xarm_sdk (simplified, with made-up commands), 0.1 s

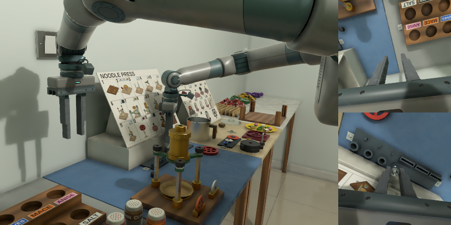R 665 -226 71, 0 0 -100, -31 95 0, 25. L 753 227 194, 0 0 -100, 12 99 0, 38. Base. Camera 151 808 449, 44 -87 -22, -89 -46 5
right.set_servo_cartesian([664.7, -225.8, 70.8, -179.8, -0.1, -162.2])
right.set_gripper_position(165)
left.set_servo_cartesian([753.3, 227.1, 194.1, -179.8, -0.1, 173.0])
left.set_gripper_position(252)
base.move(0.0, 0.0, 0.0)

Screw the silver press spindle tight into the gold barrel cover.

right.set_servo_cartesian([664.5, -225.3, 80.6, -179.9, 0.0, -162.2])
right.set_gripper_position(1)
left.set_servo_cartesian([753.4, 226.9, 194.0, -179.8, -0.1, 173.0])
base.move(-0.1, 0.1, 0.0)
